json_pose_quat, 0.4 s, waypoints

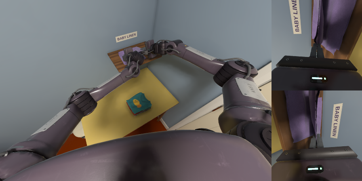R 773 -187 419, 77 43 -48, 41 24 88, 2. L 722 -46 417, 84 25 -48, -46 -13 -88, 2. Base. Camera 128 -16 841, 54 -10 -83, -18 -98 0
{"right": {"position": [0.773, -0.187, 0.419], "rotation": [0.259, 0.433, 0.743, 0.441], "gripper": 0.002}, "left": {"position": [0.722, -0.046, 0.417], "rotation": [0.410, -0.688, 0.514, -0.306], "gripper": 0.002}, "base": [0.000, 0.000, 0.000]}

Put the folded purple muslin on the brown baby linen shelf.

{"right": {"position": [0.766, -0.191, 0.410], "rotation": [0.257, 0.434, 0.745, 0.437], "gripper": 0.000}, "left": {"position": [0.712, -0.048, 0.406], "rotation": [0.408, -0.696, 0.508, -0.301], "gripper": 0.000}}
